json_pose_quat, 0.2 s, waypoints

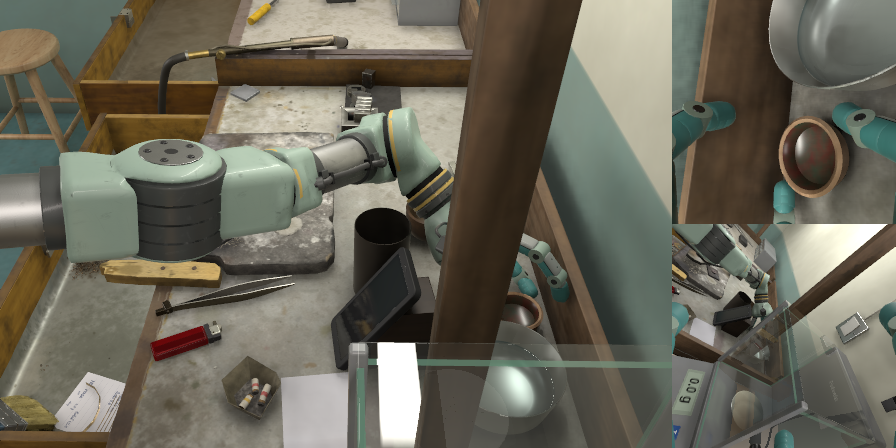R 484 -109 1139, 25 96 -14, 94 -20 29, 142, tips 0 -82 147, 71 41 147, -71 41 147. L 748 393 822, 65 -50 -57, -75 -52 -41, 80, tips 0 48 146, 42 -24 147, -42 -24 147. Camera 539 -103 1370, -1 75 -66, 100 2 0
{"right": {"position": [0.484, -0.109, 1.139], "rotation": [0.319, -0.523, -0.546, -0.572], "gripper": 0.142, "thumb": [0.000, -0.082, 0.147], "index": [0.071, 0.041, 0.147], "middle": [-0.071, 0.041, 0.147]}, "left": {"position": [0.748, 0.393, 0.822], "rotation": [0.030, 0.740, -0.489, 0.461], "gripper": 0.080, "thumb": [0.000, 0.048, 0.146], "index": [0.042, -0.024, 0.147], "middle": [-0.042, -0.024, 0.147]}}

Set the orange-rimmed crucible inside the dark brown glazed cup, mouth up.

{"right": {"rotation": [0.319, -0.522, -0.546, -0.573]}, "left": {"gripper": 0.074, "thumb": [0.000, 0.044, 0.146], "index": [0.038, -0.022, 0.147], "middle": [-0.038, -0.022, 0.147]}}
